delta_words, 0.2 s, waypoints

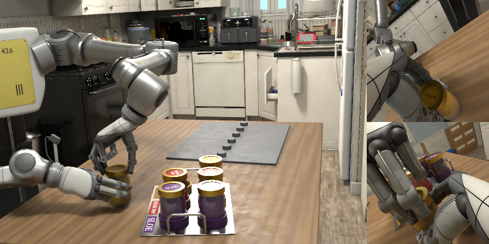R -196 441 1063, 67 47 58, 65 0 -76, 52, tips 13 17 134, 25 85 135, 7 86 135, -11 47 60. L -195 390 1064, -1 100 -1, 98 0 -20, 54, tips 13 -15 134, 26 -85 136, 7 -85 135, -11 -46 60. Base. Camera 484, -1 25 97, 100 6 0

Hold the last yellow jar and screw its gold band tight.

R up 1 tipaway 0 close 15t502543486i498477495m499479495r500499500 L left 1 away 1 tipaway 1 cw 11 open 1t500501500i500499500m500499500r500501500 B500500500
